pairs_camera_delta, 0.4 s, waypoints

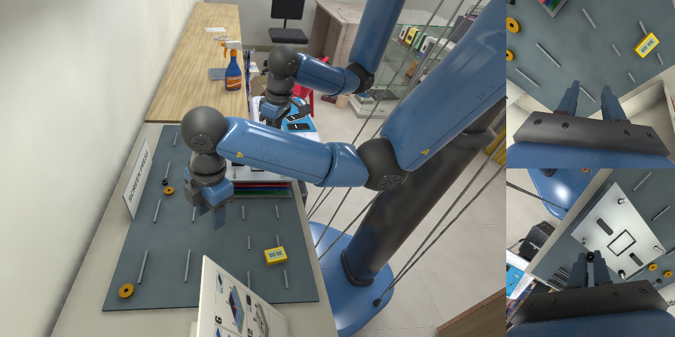R 56 -91 775, -7 73 68, -53 55 -65, 15. L -91 103 567, -6 74 68, 68 52 -51, 42. Base. Camera 593, 6 -73 -68

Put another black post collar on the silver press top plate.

R: position x=+23 y=+8 z=+2 rotation rx=+0.0 ry=-4.0 rz=-4.0 grip=-4 | L: position x=+0 y=+0 z=+0 | base forward=+0 left=+0 turn_left=+0.0
